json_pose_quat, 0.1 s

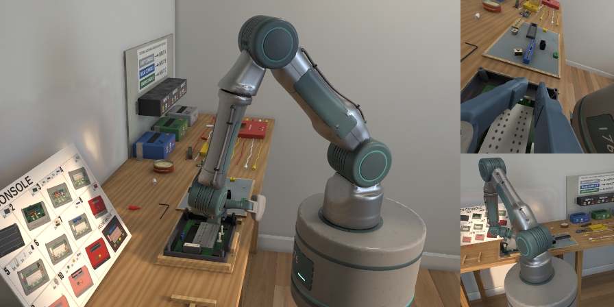R 365 -128 40, -29 -75 -60, -94 35 1, 19. Base. Camera 606 1015 660, -21 -91 -35, -98 21 4
{"arm": {"position": [0.365, -0.128, 0.040], "rotation": [0.371, 0.510, -0.734, 0.250], "gripper": 0.019}, "base": [0.000, 0.000, 0.000]}

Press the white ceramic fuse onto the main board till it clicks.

{"arm": {"position": [0.366, -0.129, 0.038], "gripper": 0.017}}
